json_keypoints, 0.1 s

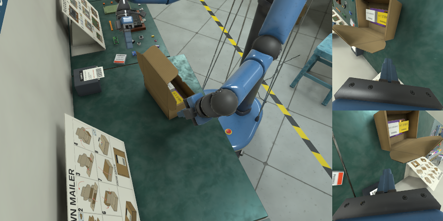R 591 -155 179, 18 61 -77, -3 78 62, 0. L 572 297 179, 23 -59 -77, -3 79 -61, 0. Base. Camera 855 728 870, -27 -54 -80, -88 47 -2
{"right": {"points": [569.3, -228.8, 271.1, 590.9, -163.0, 172.6, 590.2, -147.3, 185.0]}, "left": {"points": [544.6, 367.4, 272.0, 572.1, 304.5, 173.2, 572.7, 288.7, 185.4]}, "base": [0.0, 0.0, 0.000]}

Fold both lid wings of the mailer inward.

{"right": {"points": [564.8, -211.6, 272.7, 587.0, -146.0, 174.3, 586.5, -130.3, 186.6]}, "left": {"points": [541.3, 352.3, 273.7, 568.8, 289.3, 174.8, 569.4, 273.5, 187.1]}, "base": [0.0, 0.1, 0.000]}
